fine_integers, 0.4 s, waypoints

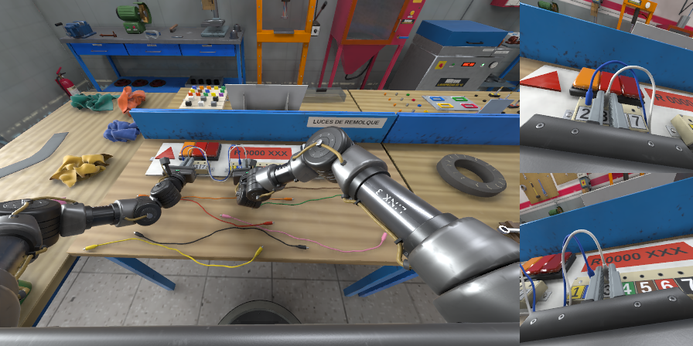R 679 51 64, 98 10 -19, 10 -99 0, 10. L 690 294 63, 98 -8 -20, -8 -100 0, 10. Base. Head 0 49. Camera 122 -1 621, 66 0 -75, -1 -100 0
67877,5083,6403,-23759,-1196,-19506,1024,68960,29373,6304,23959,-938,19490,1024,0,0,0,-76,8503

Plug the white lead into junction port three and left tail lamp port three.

68077,5082,4203,-24228,-1296,-18908,29,69160,29371,4504,24229,-1035,19134,22,3,0,-6,-73,8505
